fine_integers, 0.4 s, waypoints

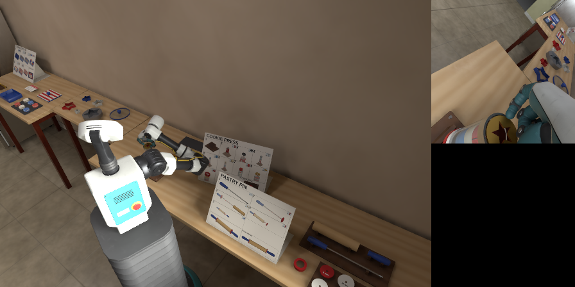R 411 -286 225, 5 -8 -100, 84 54 0, 25, tips 17 19 107, 17 74 108, 6 45 64, -10 42 57, -22 41 52. Base. Camera -1002 87 1380, 66 -39 -64, -55 -83 -6
41109,-28610,22485,14719,26798,-770,2547,1680,1894,10680,1680,7418,10782,624,4462,6399,-1035,4186,5726,-2173,4106,5204,0,0,0

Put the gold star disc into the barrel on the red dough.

41014,-28458,22444,14901,27134,-426,1009,1703,2292,10581,1733,7008,10675,625,4419,6424,-1053,4205,5713,-2120,4066,5223,-2,7,2
